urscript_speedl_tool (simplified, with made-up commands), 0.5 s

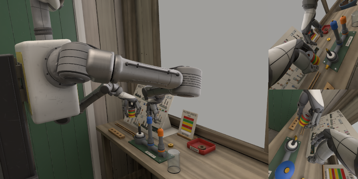R 76 443 1205, 1 100 -1, -30 1 95, 46, tips 13 20 134, 26 82 135, 7 82 135, -11 43 71. L -43 427 1260, 5 100 0, -100 5 -4, 34, tips 14 -24 134, 26 -75 135, 7 -75 135, -11 -47 60. Base. Camera 585, -1 21 98, 100 7 0

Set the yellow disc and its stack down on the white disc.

right: speedl(in_tool([-0.076, -0.133, 0.102, 0.00, -0.01, -1.16]), a=5)
right: rq_move(154)
right: set_thumb([0.000, 0.004, 0.000])
right: set_index([0.000, -0.003, 0.000])
right: set_middle([0.000, -0.004, 0.000])
right: set_ring([0.000, 0.000, 0.000])
left: speedl(in_tool([0.095, -0.055, 0.007, 0.00, 0.00, 0.00]), a=5)
left: rq_move(208)
left: set_thumb([0.000, 0.000, 0.000])
left: set_index([0.000, 0.000, 0.000])
left: set_middle([0.000, 0.000, 0.000])
left: set_ring([0.000, 0.000, 0.000])
set_base([0.000, 0.000, 0.000])
